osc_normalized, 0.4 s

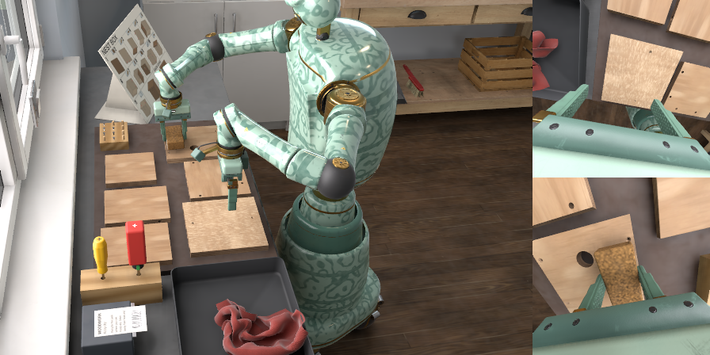R 510 -130 64, -5 1 -100, 100 1 -5, 54. L 402 340 191, 0 0 -100, 0 -100 0, 110. Base. Camera 610 1639 1215, -18 -78 -59, -98 19 6

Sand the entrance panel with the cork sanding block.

[0.000, -0.002, -0.065, 0.000, 0.000, 0.000, 0.20, 0.000, 0.000, 0.000, 0.000, 0.000, 0.000, -1.00, 0.000, 0.000, 0.000]
